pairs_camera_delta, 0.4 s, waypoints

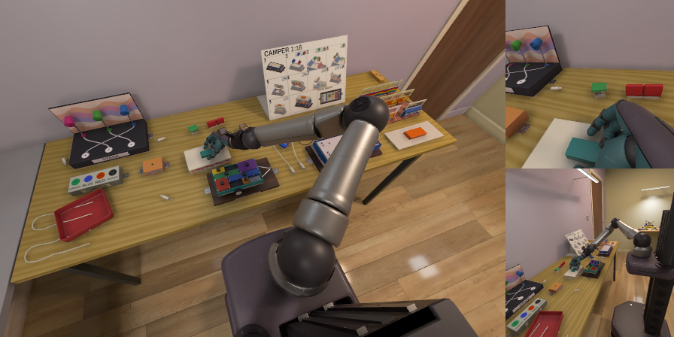R -186 -69 873, -66 61 45, -37 -78 51, 28, tips 15 17 125, 15 76 125, 7 44 74, -10 40 66, -22 39 60. Base. Camera 732, 0 -55 -83

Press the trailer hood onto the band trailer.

position x=-1 y=+1 z=+1 grip=-19 thumb thumb_x=+0 thumb_y=+13 thumb_z=+0 index index_x=+0 index_y=-13 index_z=+0 middle middle_x=+0 middle_y=+0 middle_z=+0 little little_x=+0 little_y=+0 little_z=+0 | base forward=+0 left=+0 turn_left=+0.0
